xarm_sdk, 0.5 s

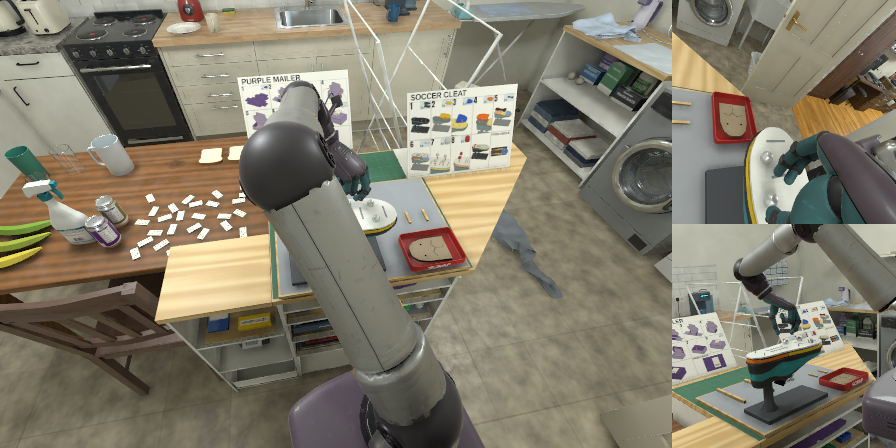R 529 -74 257, 0 0 -100, -74 -67 0, 31, tips 14 24 124, 24 70 125, 6 69 125, -10 40 66, -22 39 59. Base. Camera 17 130 770, 62 -21 -76, -31 -95 0
arm.set_servo_cartesian([528.5, -74.3, 257.5, -179.8, 0.1, -47.8])
arm.set_gripper_position(270)
arm.move_thumb(14.3, 23.9, 123.8)
arm.move_index(24.2, 69.8, 125.4)
arm.move_middle(6.5, 69.1, 125.2)
arm.move_ring(-9.5, 40.0, 65.6)
arm.move_little(-21.5, 39.3, 59.5)
base.move(0.0, 0.0, 0.0)

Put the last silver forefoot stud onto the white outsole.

arm.set_servo_cartesian([555.6, -114.4, 261.9, -180.1, -0.1, 13.8])
arm.set_gripper_position(273)
arm.move_thumb(14.5, 24.0, 123.9)
arm.move_index(24.2, 69.6, 125.4)
arm.move_middle(6.5, 69.0, 125.3)
arm.move_ring(-9.6, 40.0, 64.9)
arm.move_little(-21.5, 38.8, 59.7)
base.move(0.1, 0.2, 0.0)
